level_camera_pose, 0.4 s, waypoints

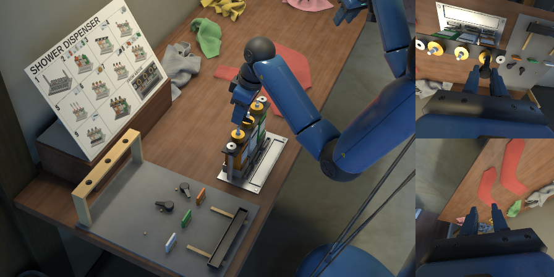R 426 790 1314, -17 90 39, -92 0 -40, 32. L 96 887 973, -16 99 7, -45 -1 -89, 26. Base. Camera 1910, 1 71 71, 100 -1 0
R606697578483590539408500460032 L524722493484599507455499411026 B500500500

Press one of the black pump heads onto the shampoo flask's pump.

L524722493485599508455500411000
